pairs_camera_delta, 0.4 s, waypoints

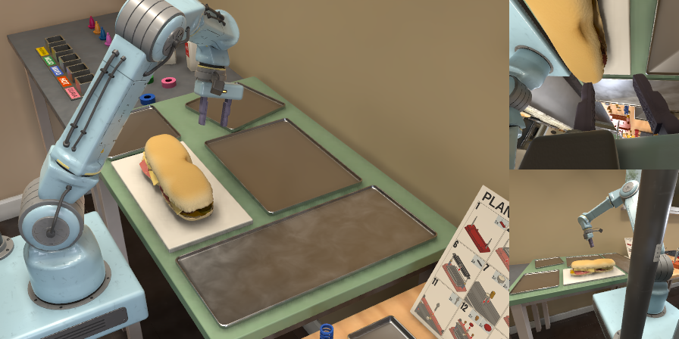R -112 -112 1502, -15 97 21, 88 3 47, 42. Base. Camera 1787, -4 -84 -55

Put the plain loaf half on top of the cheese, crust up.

position x=+0 y=-9 z=-7 rotation rx=+0.9 ry=+1.4 rz=-3.8 | base forward=+0 left=+0 turn_left=+0.0
